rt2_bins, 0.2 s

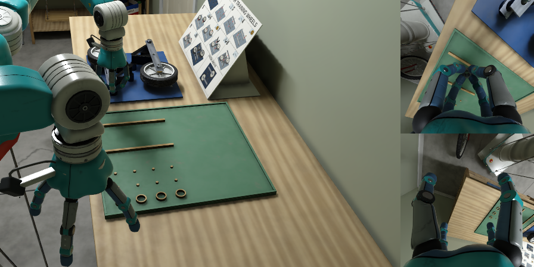R 460 -210 1174, -1 0 -100, -7 100 0, 126, tips 0 -73 123, 72 0 123, 0 72 123, -72 0 123. L 267 428 976, 0 -1 -100, -28 96 -1, 12, tips 0 12 123, 14 0 122, 0 -14 123, -13 0 123. Base. Camera 666 -617 1677, -10 79 -61, 98 19 9

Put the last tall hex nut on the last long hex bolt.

0 128 128 128 128 128 128 0 128 128 128 128 128 128 128 128 128 128 128 128 114 163 128 127 128 182 254 128 128 128 128 128 128 128 128 128 128 128 128 128 128 128
